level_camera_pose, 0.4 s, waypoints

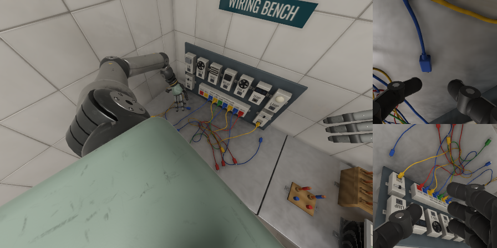R 392 273 161, -25 90 37, -96 -18 -20, 27, tips 0 -23 145, 23 21 146, 0 21 146, -23 21 146. L -7 658 620, 48 86 -18, 35 0 94, 27, tips 0 23 145, 23 -100 131, 0 -22 147, -23 -95 135. Base. Camera 1571, 0 84 54, 100 0 0
R598568290475590537404482480027t500500500i500500500m500500500r500500500 L498665405548586482535500594027t500500500i500500500m500500500r500500500 B500500500

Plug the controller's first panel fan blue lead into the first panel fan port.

R598568290475589537404482480027 L499665404544587477542503591027i500497497r500496496
